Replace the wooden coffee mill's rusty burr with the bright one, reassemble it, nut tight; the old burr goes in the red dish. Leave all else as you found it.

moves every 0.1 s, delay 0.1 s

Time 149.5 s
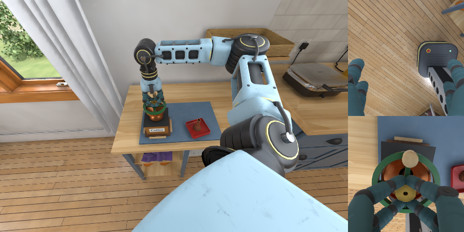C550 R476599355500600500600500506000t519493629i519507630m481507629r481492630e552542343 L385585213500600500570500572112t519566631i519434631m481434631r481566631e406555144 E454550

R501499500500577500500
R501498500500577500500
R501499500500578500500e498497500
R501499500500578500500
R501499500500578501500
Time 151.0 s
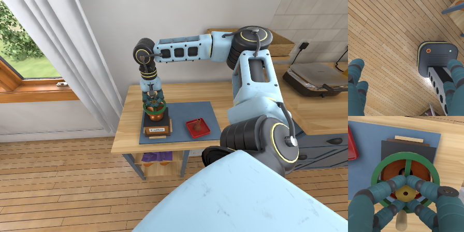C550 R476599355500600500402500480000t519493629i519507630m481507629r481492630e552537342 L385585213500600500570500572112t519566631i519434631m481434631r481566631e406555144 E454550

R501499500500501500500
hold
hold
R501498500500499500500t499504498i500490495m500491495r500511494
Rt499495501i500501499m500501499r500499499
Rt499485502i500514501m500514501r500487501
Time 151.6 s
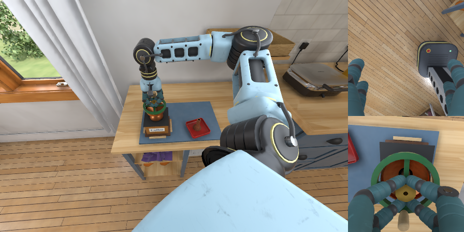C550 R476599355500600500401500486000t519492629i519507630m481508629r481492630e552538342 L385585213500600500570500572112t519566631i519434631m481434631r481566631e406555144 E454550

R502497499500500500500t499482502i500518501m500518502r500483501
R502493499t500483501i500519501m500519502r500482501
R501488498500499500500t500492500i500511500m500510500r500490500
R500482497500493500500t500498500i500504500m500504500r500496500
R498479494500483500500t500501500
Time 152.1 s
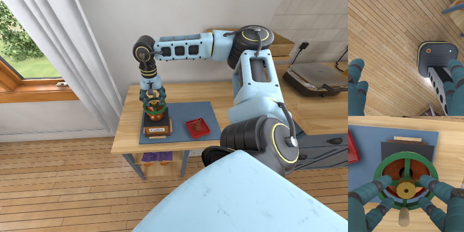C550 R476597355500600500401500485038t518473631i519527631m481527631r481474631e552537342 L385585213500600500570500572112t519566631i519434631m481434631r481566631e406555144 E454550

R497483492500465500500
R497490491500448500500m500499500
R497496491500436500500e496499501
R498499492500430500500e496500501
R498500494500428500500e497500501
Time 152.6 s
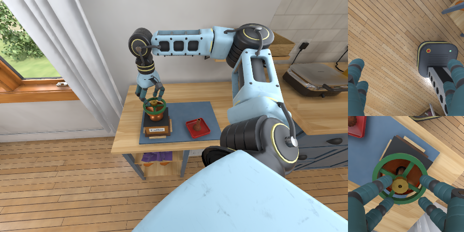C550 R475592352500600500426500432037t518474631i519527631m481526631r481473631e551536342 L385585213500600500570500572112t519566631i519434631m481434631r481566631e406555144 E454550

R500500496501428500500e498502501
R500500498501428500500e498503501
R501500499501428500500
R501499499500428500500
R501500500500429500500
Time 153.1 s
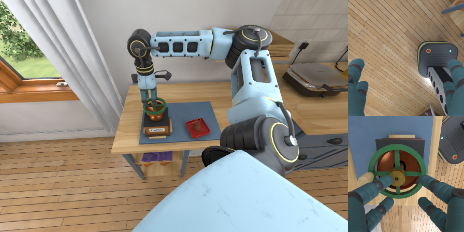C550 R474592351500600500518500402037t518474631i519527631m481526631r481473631e551537342 L385585213500600500570500572112t519566631i519434631m481434631r481566631e406555144 E454550

R501503500500429500500e499503501
R501507500501432500500
R501513499501450500500
R501518499
R501518499500489500500
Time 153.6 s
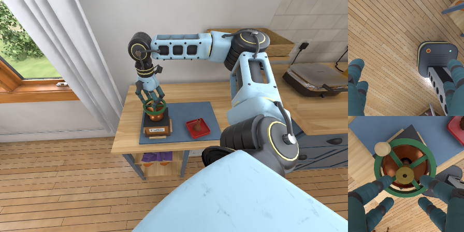C550 R474595351500600500588500452037t518474631i519527631m481526631r481473631e551539343 L385585213500600500570500572112t519566631i519434631m481434631r481566631e406555144 E454550

R501515500
R501509500
R501505499
hold
hold
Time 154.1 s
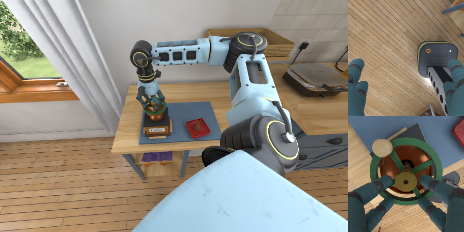C550 R474600351500600500590500457037t518474631i519527631m481526631r481473631e551541343 L385585213500600500570500572112t519566631i519434631m481434631r481566631e406555144 E454550

hold
Rt500506500i500495500m500494500r500506500
R501499500500501500500t500503499i500496499m500496499r500504499
Rt500514496i500480494m500480494r500521494
R501499500500502500500t500505500i500496500m500496500r500505500
R501500500500502500500t500498501i500503501m500498501r500502501
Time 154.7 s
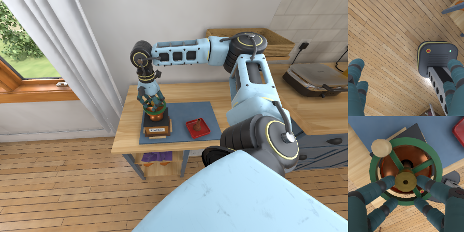C550 R474600351500600500590500456025t518479630i519520630m481516629r481484629e551541343 L385585213500600500570500572112t519566631i519434631m481434631r481566631e406555144 E454550

R501499500500502500500t500504499i500493499m500497500r500503500
R501500500500502500500t500517493i500473488m500477489r500523489
Rt500529485i500459475m500463475r500538475
R501500500500502500500t500530484i500457471m500466474r500534474
Rt500531484i500456471m500470477r500530477
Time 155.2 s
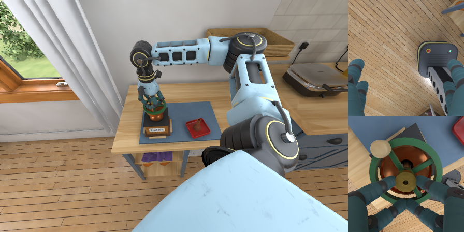C550 R474600351500600500589500454023t518480630i519519630m481505626r481495626e551541343 L385585213500600500570500572112t519566631i519434631m481434631r481566631e406555144 E454550

R501499499500503500500i500456470
R500499500500506500500
R499499500500513500500
R498499501500520500500
R498499502501526501500
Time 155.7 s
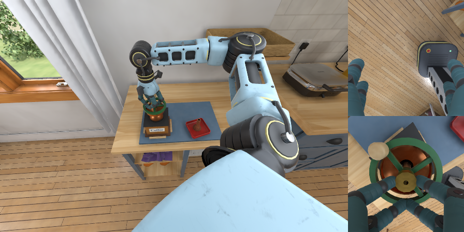C550 R474600351500600500584500446022t518481629i519519630m481505626r481495626e550541343 L385585213500600500570500572112t519566631i519434631m481434631r481566631e406555144 E454550

R498499502501528501500e496497500
R498499503500529500500
R498499503500528500500
R499499502500524500500
R499499502500519500500
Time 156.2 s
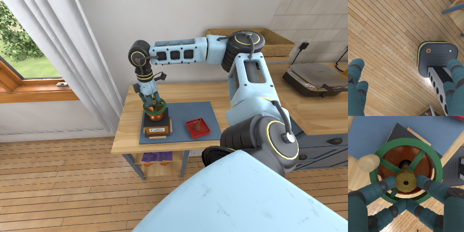C550 R473600352500600500558500418022t517481629i519519630m481505626r481495626e549540343 L385585213500600500570500572112t519566631i519434631m481434631r481566631e406555144 E454550

R500499501500512500500
hold
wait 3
Rt501516494i500475488m500484490r500516490
R501498499501500500500t501500500i500501500m500499500r500499500
Rt500498500i500502500m500502500r500498500
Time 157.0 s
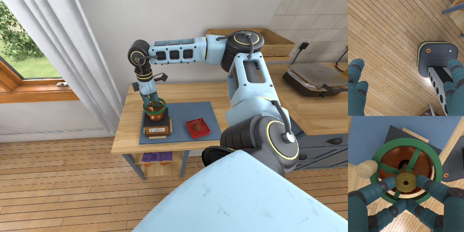C550 R472600353500600500547500412022t517481630i519519630m481505626r481495626e548540344 L385585213500600500570500572112t519566631i519434631m481434631r481566631e406555144 E454550

R501496499500501500500t500496500i500504500m500504500r500496500
R501484499t500492500i500507500m500514502r500487502
R502470498t501491500i500508500m500516503r500484503
R507460492t501495501i500504501m500516504r500485504
R515457483t501500501m500511503r500489503e514487494
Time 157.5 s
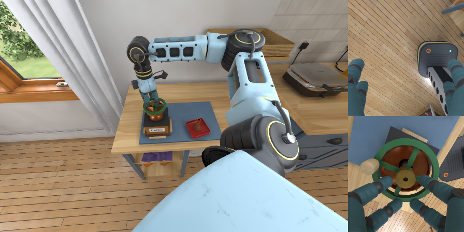C550 R472596353500600500547500411038t518473630i519527630m481516628r481484628e548539343 L385585213500600500570500572112t519566631i519434631m481434631r481566631e406555144 E454550

R527460470m500507502
R536465459500500500500r500496501
R540472455
R538479458
R527487471m500501500r500499500
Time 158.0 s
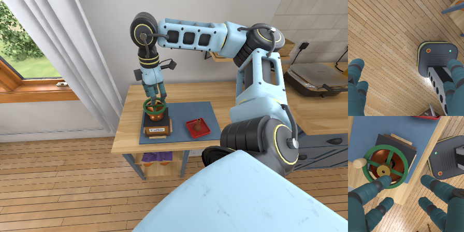C550 R481581343499600501546501411040t519472631i519528631m481527631r481473631e558536340 L385585213500600500570500572112t519566631i519434631m481434631r481566631e406555144 E454550

R515494484
Rt500499500
hold
R501500499
hold
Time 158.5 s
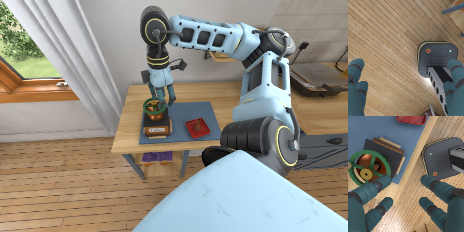C550 R489577334500600500546500411040t519472631i519528631m481528631r481472631e563538339 L385585213500600500570500572112t519566631i519434631m481434631r481566631e406555144 E454550

hold
hold
hold
hold
hold
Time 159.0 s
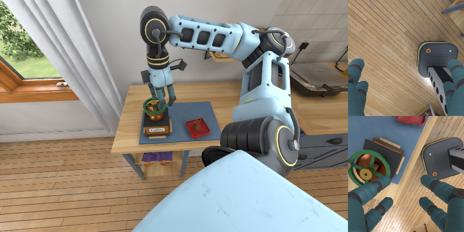C550 R489577334500600500546500411040t519472631i519528631m481528631r481472631e563538339 L385585213500600500570500572112t519566631i519434631m481434631r481566631e406555144 E454550

hold
hold
hold
hold
hold
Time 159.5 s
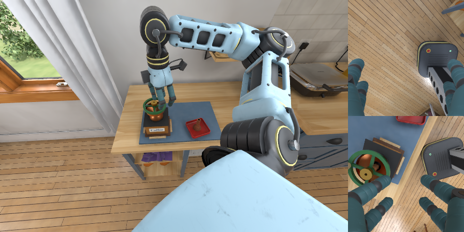C550 R489577334500600500546500411040t519472631i519528631m481528631r481472631e563538339 L385585213500600500570500572112t519566631i519434631m481434631r481566631e406555144 E454550

done
